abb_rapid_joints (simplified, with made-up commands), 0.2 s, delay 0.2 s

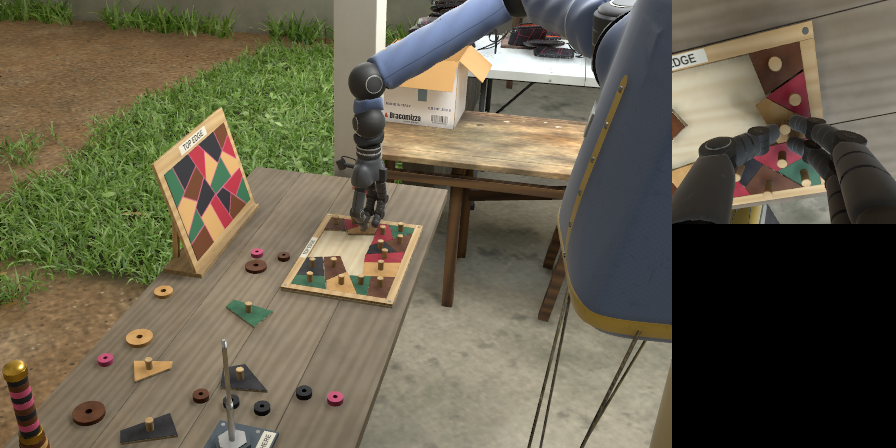R joints 83 77 -110 108 -65 -9 -128, 566 -577 38, 0 1 -100, -37 -93 -1, 9, tips 0 -16 176, 15 16 178, -15 15 178. Torso joints 834. Base. Camera 358 1130 966, 15 -87 -48, -99 -17 0
MoveAbsJ [83.5,76.7,-109.7,108.3,-65.4,-9.0,-128.4], v10, fine, tool0;
g_MoveTo 8.7;
Set_thumb [0.0,-16.1,176.3];
Set_index [15.2,15.5,178.1];
Set_middle [-15.2,14.7,177.7];
Set_torso [833.6];
Set_base [0.0,0.0,0.0];

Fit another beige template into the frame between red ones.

MoveAbsJ [83.3,76.6,-109.7,108.2,-65.2,-9.1,-128.5], v10, fine, tool0;
g_MoveTo 15.9;
Set_thumb [0.0,-20.3,176.3];
Set_index [15.2,19.5,178.2];
Set_middle [-15.2,18.8,177.7];
